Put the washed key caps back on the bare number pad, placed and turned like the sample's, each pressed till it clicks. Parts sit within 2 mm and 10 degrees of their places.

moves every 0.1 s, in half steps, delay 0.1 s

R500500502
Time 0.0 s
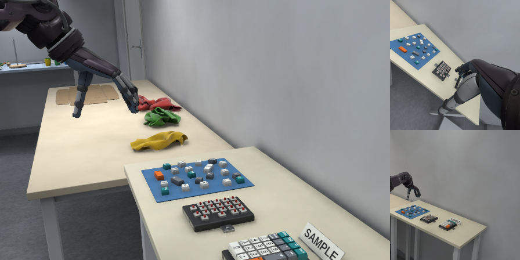C517 R454543423500600500595500532081t513490603i518589604m503590605r489590602l476588586e382495370

Rm500499500
Ri498500500m500484499r500491501l500498501
Ri496500500m500463488r500464495l502480506
Ri496500500m501454468r502447472l505455497
Ri497500500m502466463r502458456l506449473
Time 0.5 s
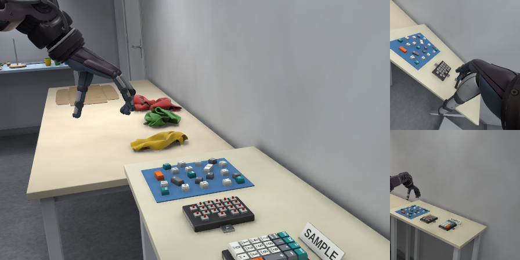C517 R454543423500600500595500532073t513490603i515589604m503561598r489564601l478574591e382495370

Rl503469461
Rl501491472
Rm500499495l500500487
Rm500500496r500501496l501500495
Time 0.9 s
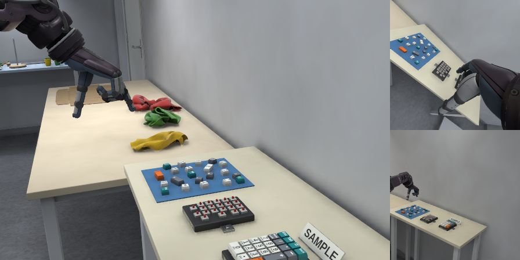C517 R454543423500600500595500532061t513489603i513589604m505536566r491533559l482532554e382496370

B501496502
B504487506
Rr500500499 B508474512
B512462517
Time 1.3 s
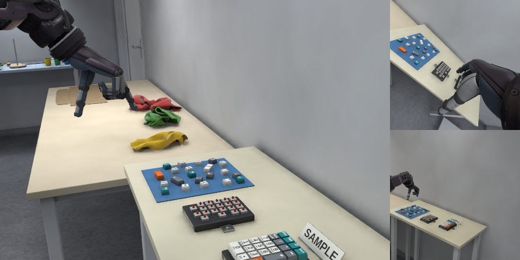C517 R456542423500600500594500533061t513489603i513589604m505537563r491534556l482532550e384496369

B515453520
B516449522
B516449522
B514454521
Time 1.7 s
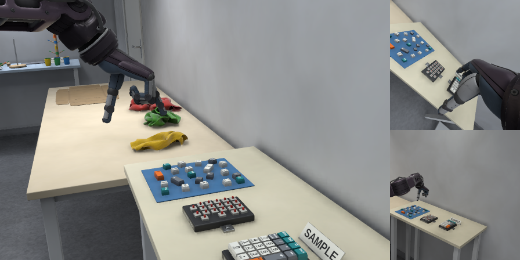C517 R471543413500600500592500538061t513489603i513589604m505537563r491534556l482532550e401496357

B512462517
B508473512
B504487506
B505494504
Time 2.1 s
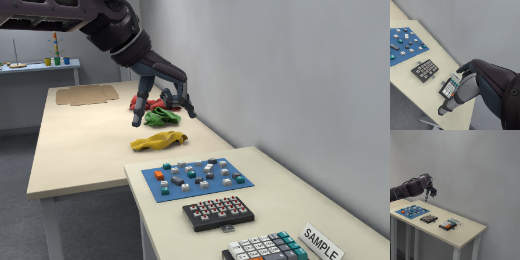C517 R483543407499600500591500542061t513489603i513589604m505537563r491534556l482532550e416495347

B514491507
B527482513
B539473519
B546468522
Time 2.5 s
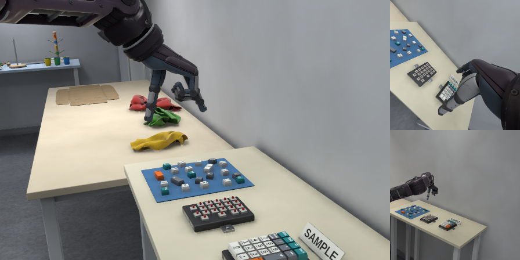C517 R490542410501600500589499545061t513489603i513589604m505537563r491534556l482532550e425495347

R506502502 B549466524
B545469522
B538473519
B527481514
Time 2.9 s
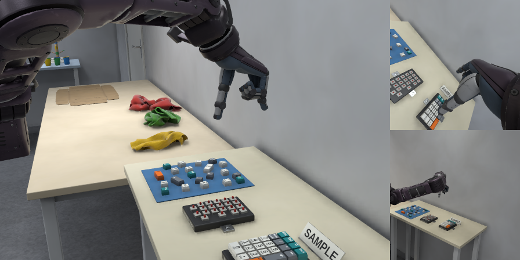C517 R518543416500600500586500551061t513489603i513589604m505537563r491534556l482532550e454495349

B515490508
hold
hold
hold
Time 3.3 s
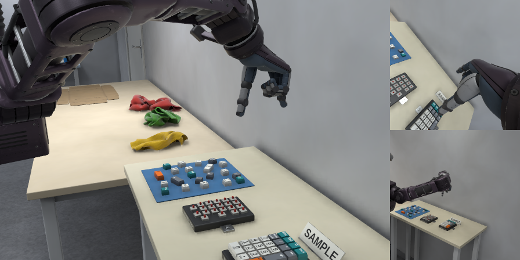C517 R524543418500600500585500552061t513489603i513589604m505537563r491534556l482532550e466495350

hold
hold
hold
hold
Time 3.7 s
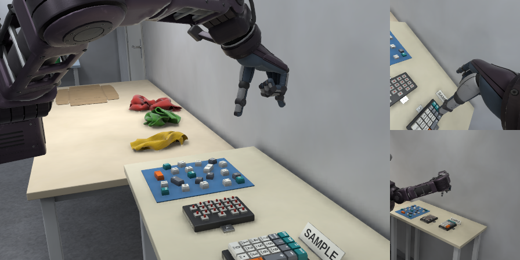C517 R524543418500600500585500552061t513489603i513589604m505537563r491534556l482532550e466496350

hold
hold
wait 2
R501500498
R502500492
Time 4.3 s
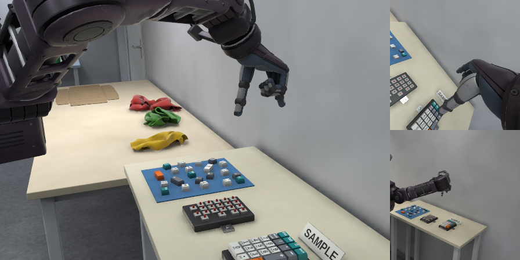C517 R524543418500600500585500552061t513489603i513589604m505537563r491534556l482532550e466495350

R505502480500502500500e492510489
R509502469e487512485
R512504457499502502500e485516480
R512508448e485524477
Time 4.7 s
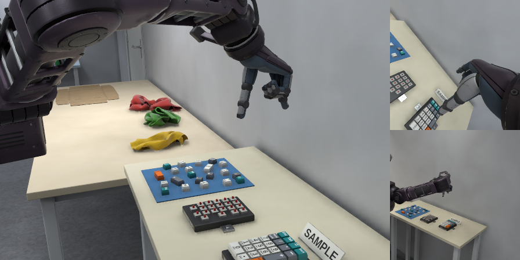C517 R525543414500600500586500552061t513489603i513589604m505537563r491534556l482532550e464497348

R513516442500502504500e482530473
R512520439502500505500e482536473
R513526437502498505500e485542472
R509534440504494506500e486548473
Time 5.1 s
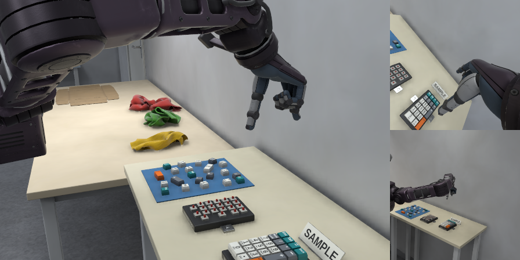C517 R527546403497600501586502551061t513489603i513589604m505537563r491534556l482532550e461502343

R508542446504490506500e491550478
R507548454505486507500e495554482
R507554463505482507500e502556487
R507556477505478507500e512556495
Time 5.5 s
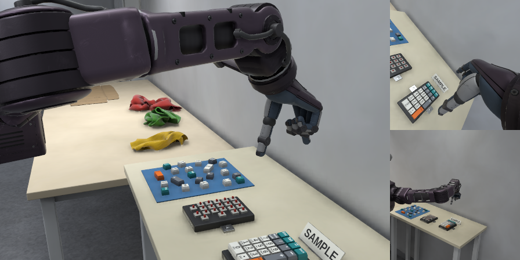C517 R529554392493600504582504556061t513489603i513589604m505537563r491534556l482532550e459512339

R508556488505474504500e516556499
R507554499505472503500e521550503
R509552509504468500500e525544508
R510546516503466499500e531536513
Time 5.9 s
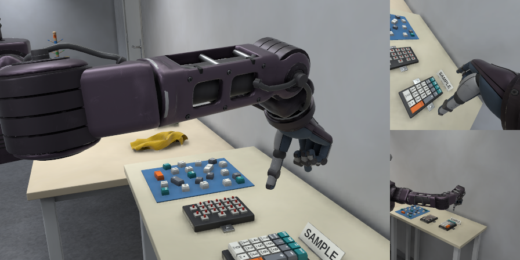C517 R531564389488599507572503569061t513489603i513589604m505537563r491534556l482532550e461522338

R512540521502464496500e534530517
R513532524500466496500
R514524522499466493500
R515514520500468491500
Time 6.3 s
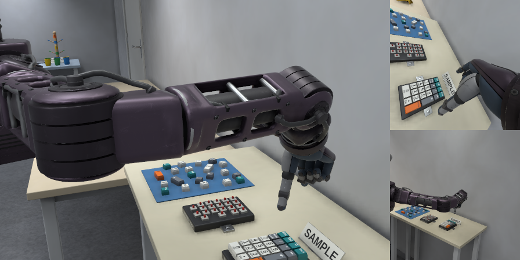C517 R533573392489599506554501584061t513489603i513589604m505537563r491534556l482532550e467528342

R515510519498470490500e528508520
R514504516498474490500e524504519
R514500511496478489500
R514498509495480491500
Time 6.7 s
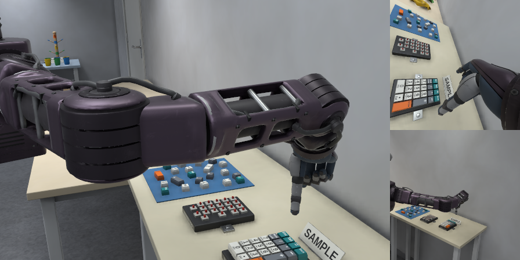C517 R537575395493600503536499593061t513489603i513589604m505537563r491534556l482532550e473530346

R513496506495484491500
R509494504496488494500
R505494503498492495500
hold
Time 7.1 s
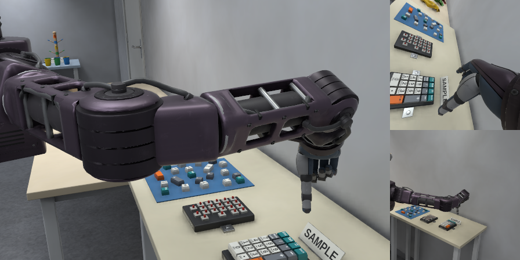C517 R539575396499600500525500597061t513489603i513589604m505537563r491534556l482532550e475531348

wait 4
R496498503
hold
R496498503
hold
hold
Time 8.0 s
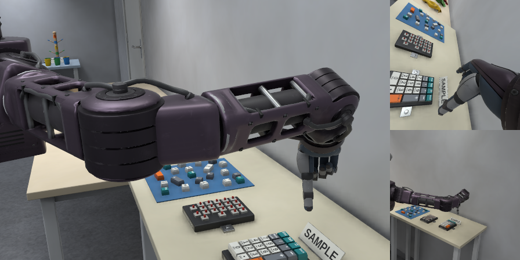C517 R540574397500600500523500597061t513489603i513589604m505537563r491534556l482532550e476531348

R494496513497500501500t500506501i500494501
R490492524t500510499i500489497
R484486546493504501500t500512494i500485490
R477480565490506502500t500513488i500487487
R471472586487508505500t500511488i500490490
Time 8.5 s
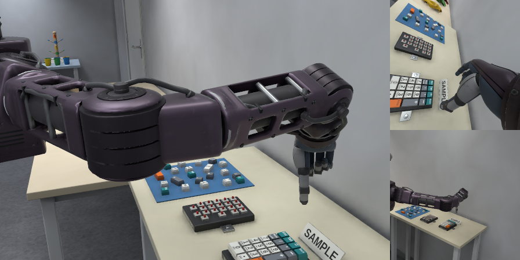C517 R538573400499600498524502597044t513500602i513575601m505537563r491534556l482532550e476531349

R466468601486508506500t501511492i501490496
R462464615484510506500t501511496i501491499
R458464622483512507500t501511499i501495500e553492564
R457462630483514507500t501508500i501495500
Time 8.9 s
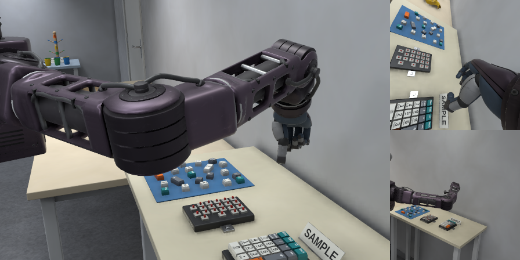C517 R532567418496599489529512595022t514514591i514562591m505537563r491534556l482532550e483532355

R455460634481514506500t499499500i500498499
R454460631481512506500t500502498i501492497m500500498r500500498l500501498
R456460627481512506500t500501500i500498500m501500500r500500499l500501500e539400606
R458462618483512507500t501503500m500500501e524386605
